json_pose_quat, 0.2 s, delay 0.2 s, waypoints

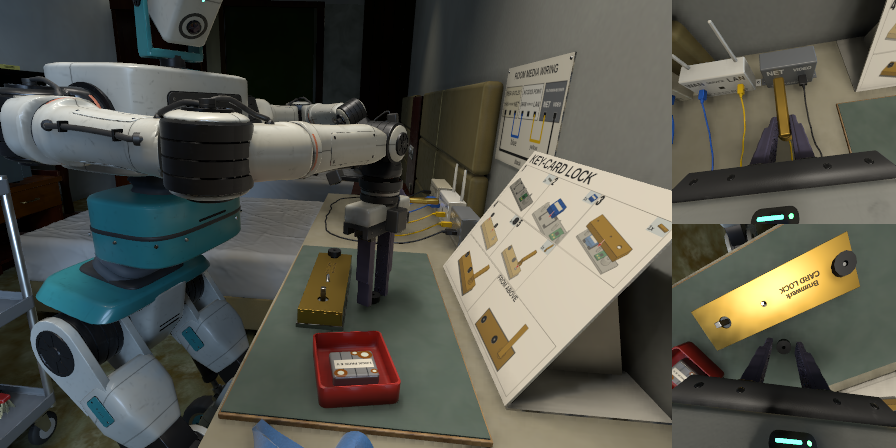R 468 -4 29, 0 0 -100, 31 95 0, 42. L 435 401 104, 55 14 -82, 26 -97 0, 21. Base. Camera 609 -606 344, -32 90 -30, 94 35 4
{"right": {"position": [0.468, -0.004, 0.029], "rotation": [0.002, 0.158, 0.988, -0.001], "gripper": 0.042}, "left": {"position": [0.435, 0.401, 0.104], "rotation": [0.038, -0.946, -0.125, -0.295], "gripper": 0.021}, "base": [0.000, 0.000, 0.000]}

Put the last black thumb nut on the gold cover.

{"right": {"position": [0.468, -0.004, 0.026], "rotation": [0.002, 0.164, 0.987, -0.001], "gripper": 0.016}, "left": {"rotation": [0.040, -0.946, -0.125, -0.296], "gripper": 0.012}}
